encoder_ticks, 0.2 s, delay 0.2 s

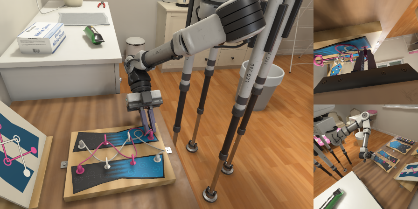R joints -39 112 118 135 115 102 23, 637 44 48, 39 67 -63, -87 50 0, 11. Torso joints 594. Base. Camera 1027 369 505, -64 -50 -58, -65 76 6
1604,3326,3387,3587,3355,3205,2312,11,594,0,0,2048

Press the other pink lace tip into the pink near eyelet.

1608,3319,3397,3584,3363,3202,2309,0,594,0,0,2048
